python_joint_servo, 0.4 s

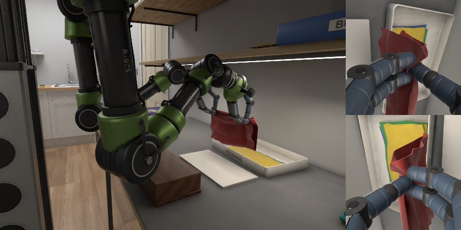R joints -25 0 126 -28 -61 -157, 559 -82 995, 50 -1 -87, -87 1 -50, 0, tips 0 1 142, 12 13 143, -12 11 146. L joints -22 -4 128 -24 -58 -159, 547 99 987, 50 -1 -87, 87 -1 50, 0, tips 0 15 143, 12 4 144, -12 4 144. Torso joints 617. Base. Camera 8 -611 1147, 44 87 -20, 89 -45 1
right.servo_j([-0.434, -0.005, 2.200, -0.482, -1.061, -2.734])
right.gripper.move(0.000)
right.move_thumb(0.000, 0.001, 0.142)
right.move_index(0.012, 0.013, 0.143)
right.move_middle(-0.012, 0.011, 0.146)
left.servo_j([-0.388, -0.066, 2.240, -0.419, -1.017, -2.774])
left.gripper.move(0.000)
left.move_thumb(0.000, 0.015, 0.143)
left.move_index(0.012, 0.004, 0.144)
left.move_middle(-0.012, 0.004, 0.144)
torso.move(0.617)
base.move(0.000, 0.000, 0.000)

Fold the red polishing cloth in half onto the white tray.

right.servo_j([-0.411, 0.026, 2.160, -0.468, -1.042, -2.744])
right.move_thumb(0.000, 0.018, 0.131)
right.move_index(0.012, 0.003, 0.139)
right.move_middle(-0.012, -0.007, 0.138)
left.servo_j([-0.378, -0.027, 2.195, -0.410, -1.008, -2.780])
left.move_thumb(0.000, -0.002, 0.135)
left.move_index(0.012, 0.018, 0.137)
left.move_middle(-0.012, 0.017, 0.136)
